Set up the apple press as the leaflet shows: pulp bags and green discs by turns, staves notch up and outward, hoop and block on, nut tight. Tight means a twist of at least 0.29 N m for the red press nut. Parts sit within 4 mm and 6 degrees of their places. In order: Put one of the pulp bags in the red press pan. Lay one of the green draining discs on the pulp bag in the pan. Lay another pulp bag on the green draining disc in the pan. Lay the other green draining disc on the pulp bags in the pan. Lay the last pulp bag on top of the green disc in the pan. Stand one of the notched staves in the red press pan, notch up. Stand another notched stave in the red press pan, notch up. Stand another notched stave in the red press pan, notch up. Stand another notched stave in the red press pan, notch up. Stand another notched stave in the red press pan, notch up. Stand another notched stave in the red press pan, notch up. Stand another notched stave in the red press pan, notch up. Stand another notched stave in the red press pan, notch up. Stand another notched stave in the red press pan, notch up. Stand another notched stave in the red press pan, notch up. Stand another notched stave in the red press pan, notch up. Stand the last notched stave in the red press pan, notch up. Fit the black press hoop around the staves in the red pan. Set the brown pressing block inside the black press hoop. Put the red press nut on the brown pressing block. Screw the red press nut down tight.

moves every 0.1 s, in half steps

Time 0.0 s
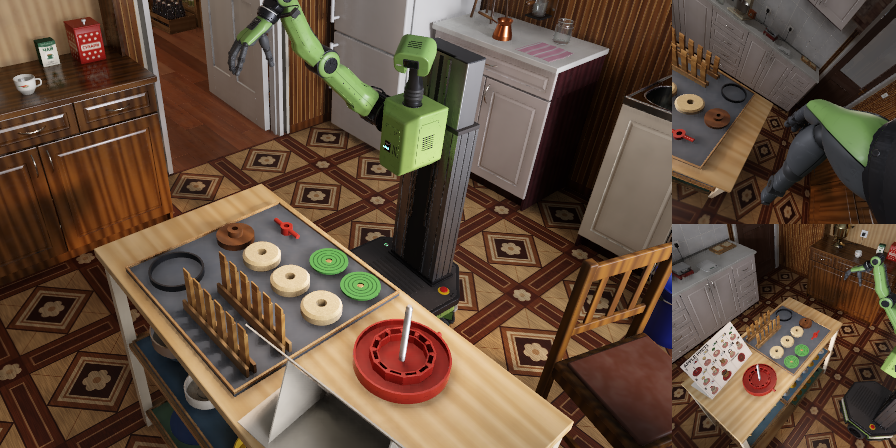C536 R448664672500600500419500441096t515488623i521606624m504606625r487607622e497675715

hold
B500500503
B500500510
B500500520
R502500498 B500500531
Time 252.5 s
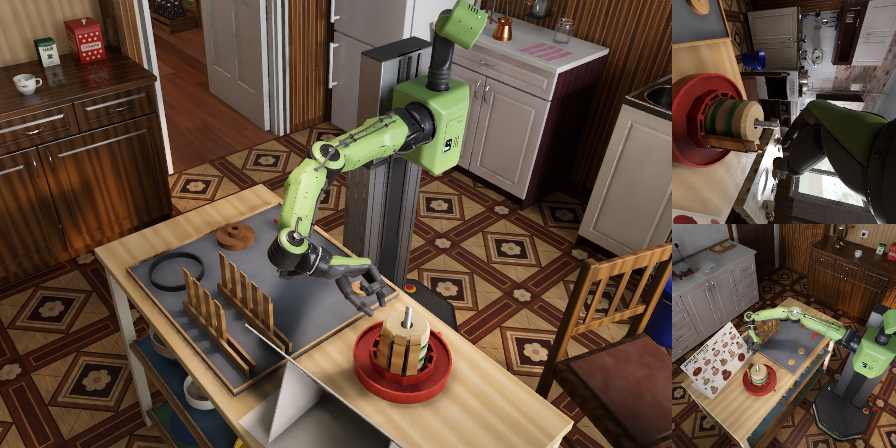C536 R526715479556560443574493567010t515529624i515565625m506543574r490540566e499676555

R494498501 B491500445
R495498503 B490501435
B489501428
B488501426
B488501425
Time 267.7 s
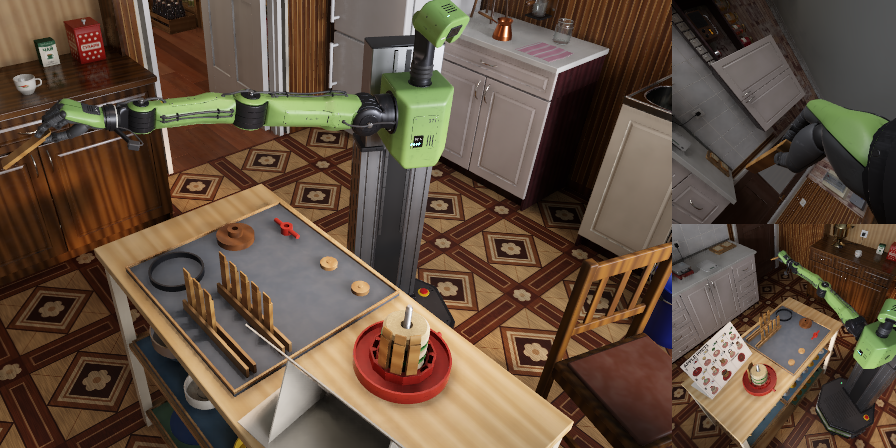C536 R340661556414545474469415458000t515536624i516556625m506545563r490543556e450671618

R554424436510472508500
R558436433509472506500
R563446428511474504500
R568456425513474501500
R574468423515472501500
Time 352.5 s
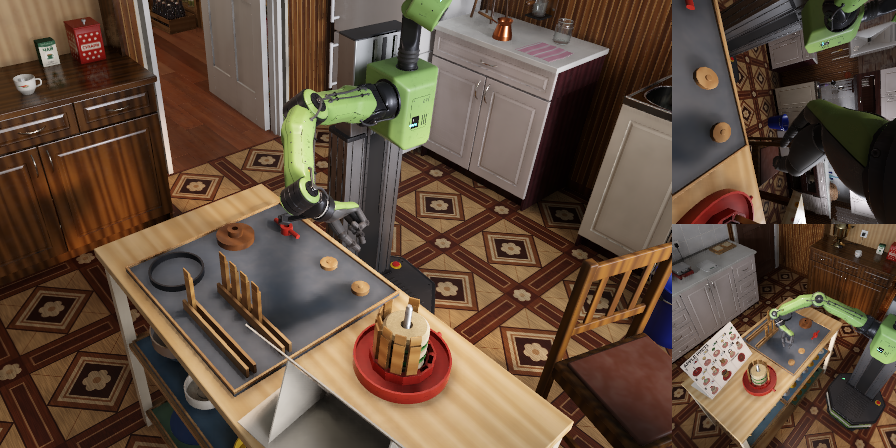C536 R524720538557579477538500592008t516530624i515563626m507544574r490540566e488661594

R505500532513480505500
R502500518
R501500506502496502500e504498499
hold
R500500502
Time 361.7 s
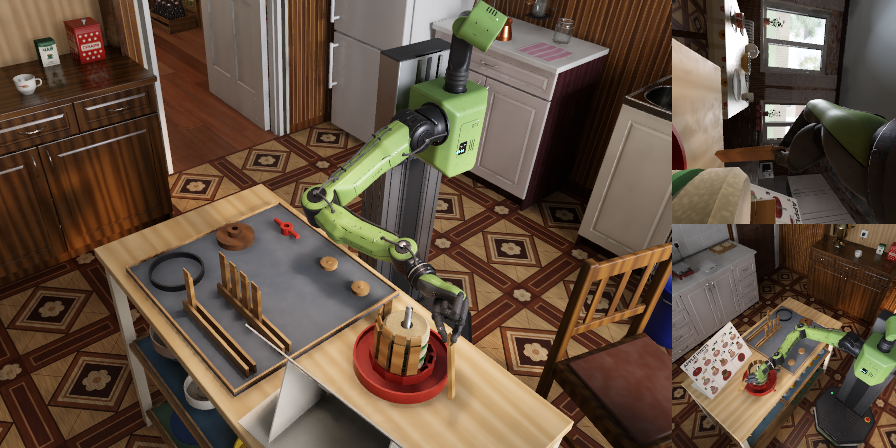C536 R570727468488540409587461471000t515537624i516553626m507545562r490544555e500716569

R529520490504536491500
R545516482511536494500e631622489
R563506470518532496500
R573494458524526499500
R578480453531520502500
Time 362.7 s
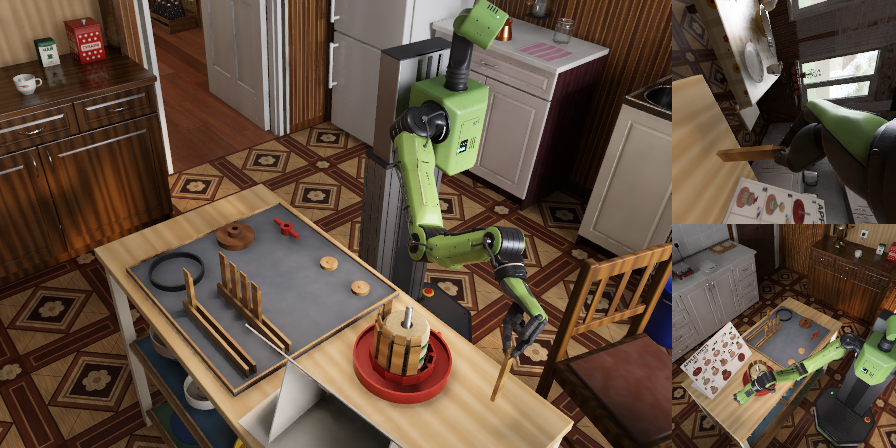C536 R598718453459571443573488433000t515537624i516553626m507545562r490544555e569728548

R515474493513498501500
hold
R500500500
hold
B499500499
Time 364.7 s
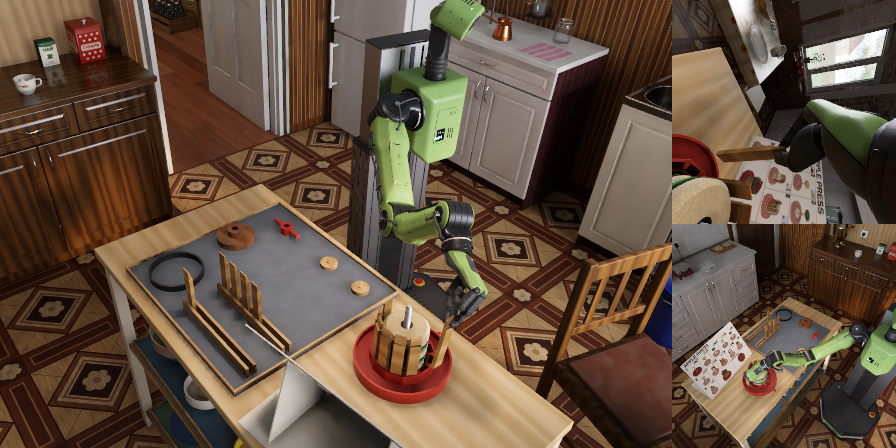C536 R569716470454573449567490426000t515537624i516553626m507545562r490544555e551723565

hold
hold
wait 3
R498500502t501511497
R489510517498502500500
R477522529496504501500
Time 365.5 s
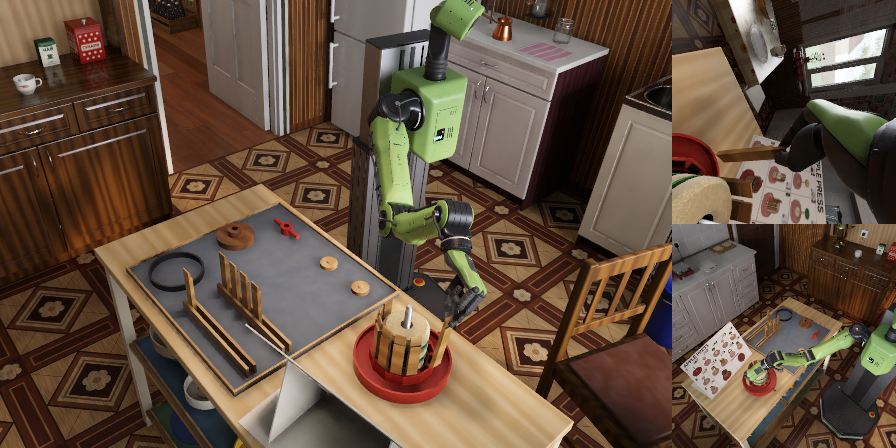C536 R568716471454573449566490426000t515537624i516553626m507545562r490544555e550725566

R476532532494504501500
R481532524496504499500
R491526516
R496514509
R498506502500500502500
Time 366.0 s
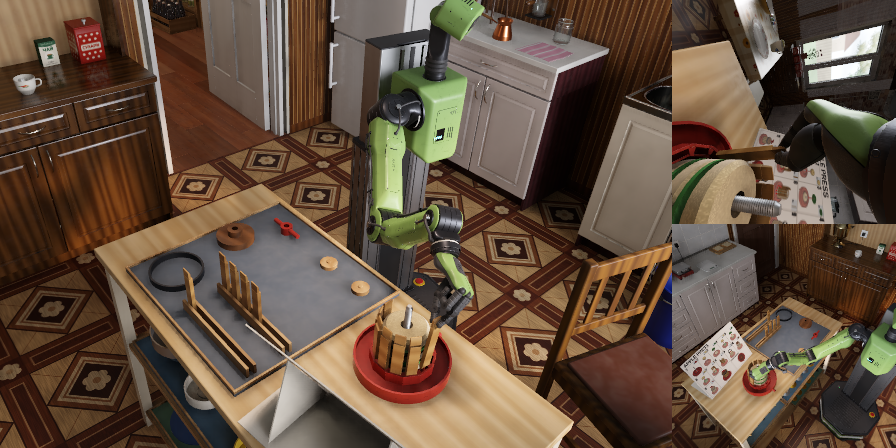C536 R564723477453571448564488424000t515537624i516553626m507545562r490544555e544733571

hold
hold
hold
R500504502500500498500
R500508500500502498500
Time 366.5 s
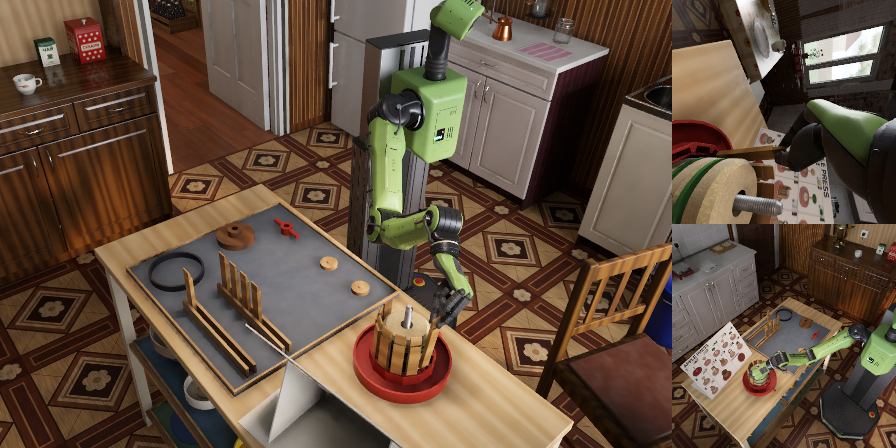C536 R564724477452571448564488424000t515537624i516553626m507545562r490544555e544733571

R498510500
R500508500
R503506504500500500500
R505502505
R507500503
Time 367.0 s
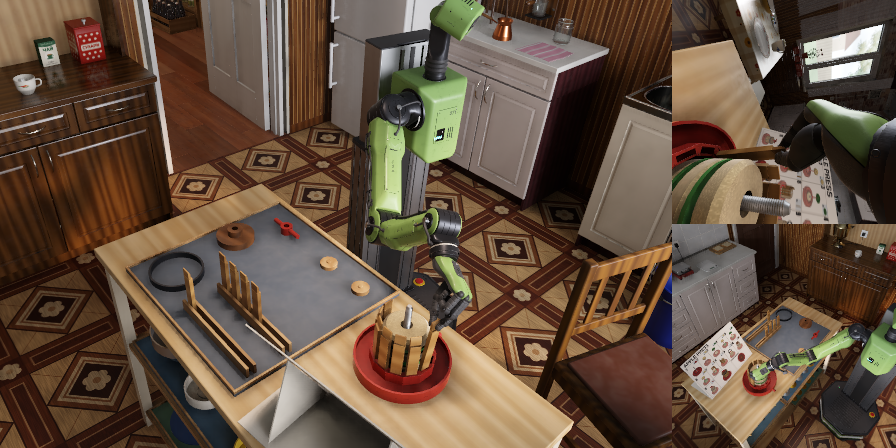C536 R564726477453571448564488424000t515537624i516553626m507545562r490544555e543734572

R506500499500500498500
R504502497
R500506498500500500500
R491508494
R483506487498502502500
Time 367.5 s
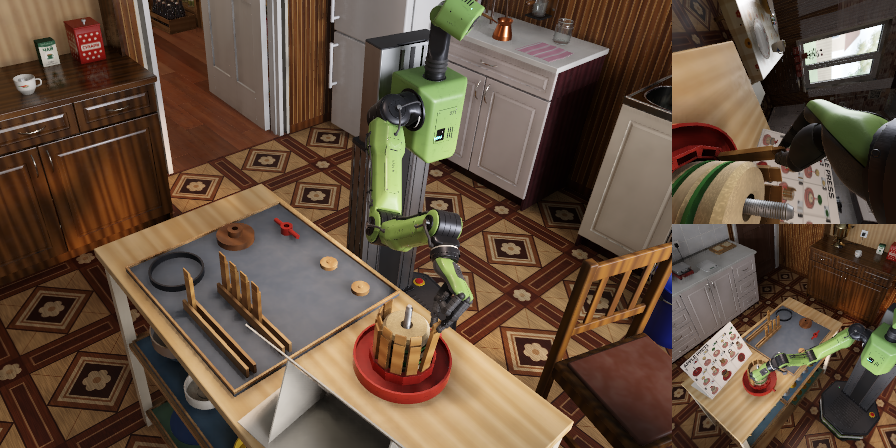C536 R564727476453572448564487424000t515537624i516553626m507545562r490544555e543734572

R481506486496502503500
R485506489
R493506495
R498502498
hold
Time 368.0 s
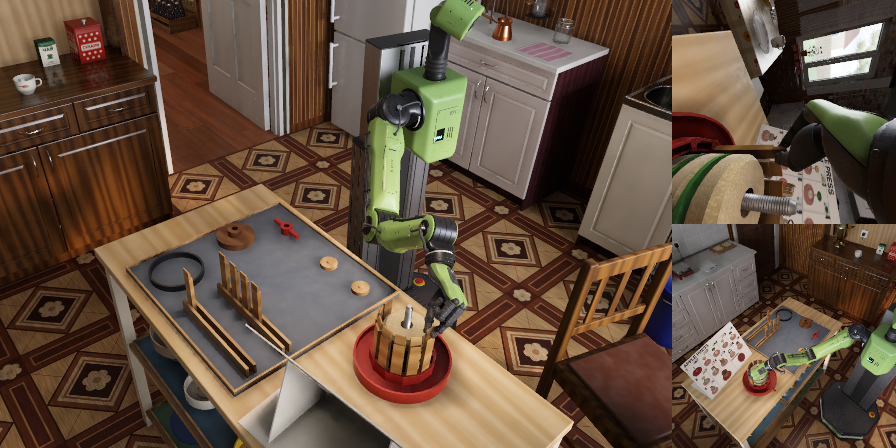C536 R561728474452570448563487424000t515537624i516553626m507545562r490544555e542734572

hold
R500510500
R500520500t502508497i502492497
Rt501503499i501497499
R500506500t500499500i500501500
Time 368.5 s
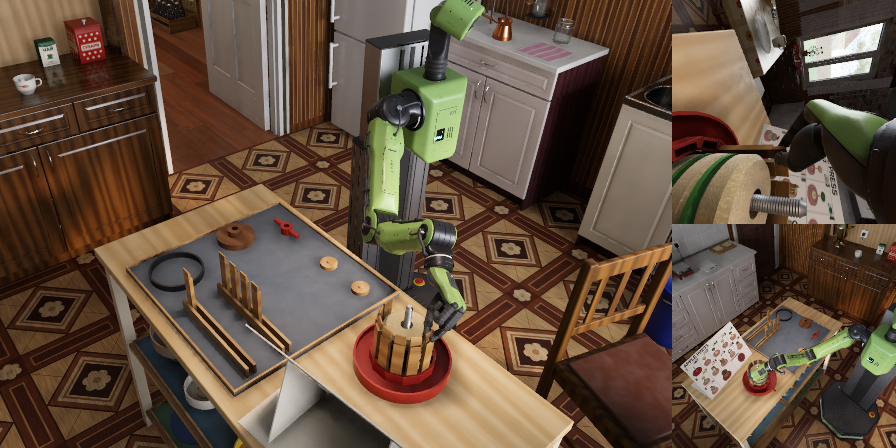C536 R561731474452570448563487424000t515536624i517554626m507545562r490544555e541735573

R500500502t500498500i499502500
Rt500497500i499503500
Rt500496500i499504500
Rt500493500i499510499m500499505r500498504
Rt500496500i499508499m500499504r500499505
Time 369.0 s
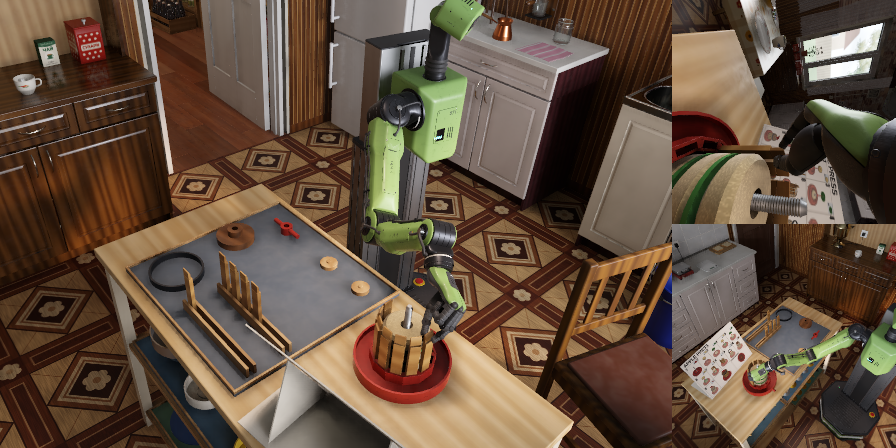C536 R561731474452570448563487424008t515530624i516561625m507544565r490542557e541735573

Ri499506500m500499508r500499505
Rm499500504r500499506
R500496500m499501504
R500482500m500500502r500499504
R500468500m500500502
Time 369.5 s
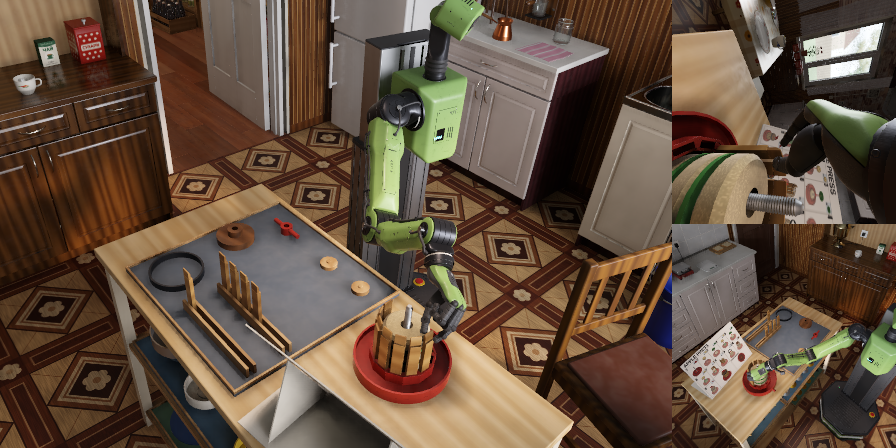C536 R561729474452570448563487424010t515529624i515565626m506544571r490541565e541735572

R500462500m500500502r500499502
R500466500m500500502
R500478500500500500500m500500502
hold
hold
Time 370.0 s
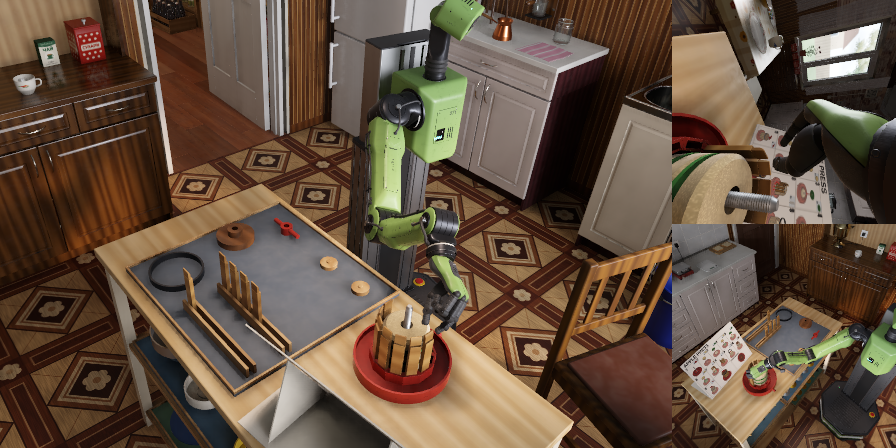C536 R561723474451570448563487423010t515529624i515565626m506544574r490540566e542732570

R491478496503506493500t500496500i500503499
R480460490503514487500
R468460484504520481500t500497500i500503500
R460478484508524478500
R457490482507528476500
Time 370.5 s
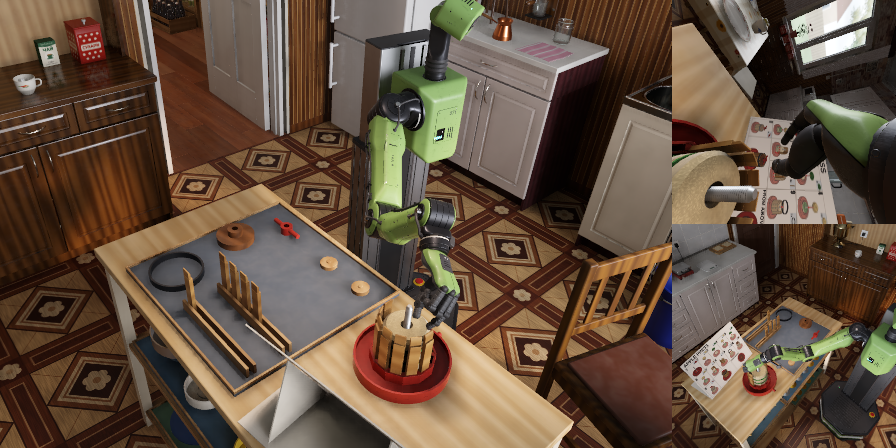C536 R554716471454579459548483414015t515526624i515568625m506544574r490540566e542725566

R458498484507528476500
R456502487505528476500
R457502489505528476500
R455502489503528477500
R457500489503528477500
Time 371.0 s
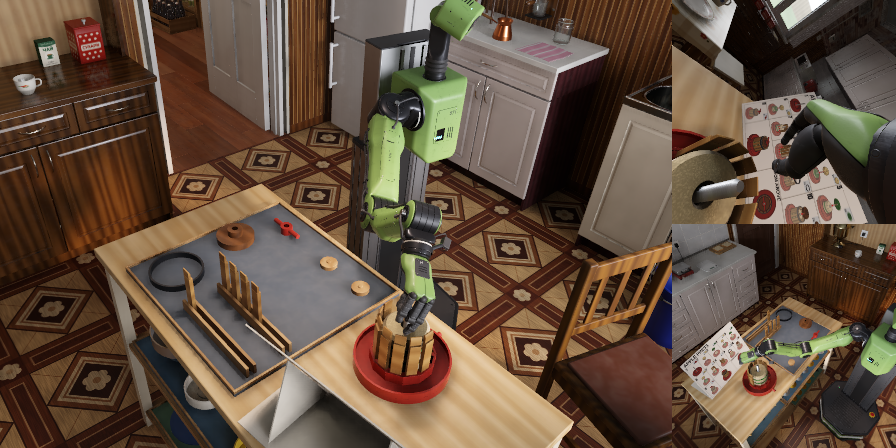C536 R545717468463589472523480405015t515526624i515568625m506544574r490540566e538718563

R457500491503528477500
R458500492503530477500
R456502495503530477500
R456500495502530479500
R456500495502528479500
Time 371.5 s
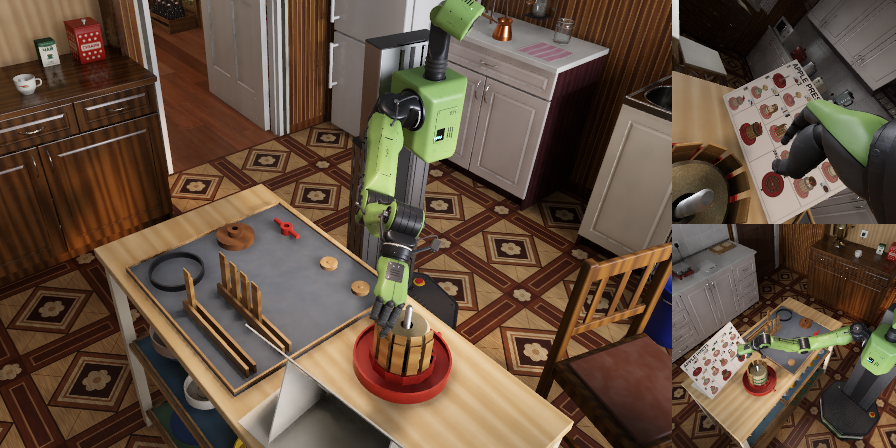C536 R534718467477596484492481402015t515526624i515568625m506544574r490540566e535712561

R456500497502530479500
R457500499502530479500
R457502501502530479500
R457502501502530479500
R457502501502532479500
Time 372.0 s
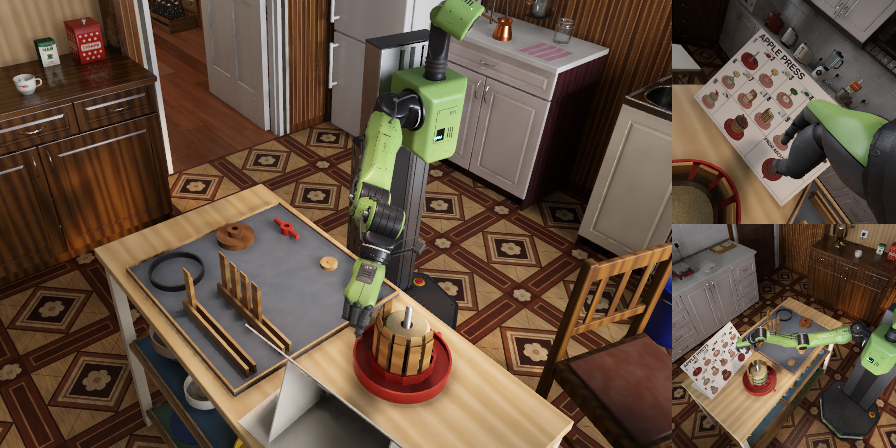C536 R523718466492599490464488408015t515526624i515568625m506544574r490540566e531706560

R458502503500530480500
R458502505500530482500
R466502505501526484500
R474500503501518487500
R486500503501510494500
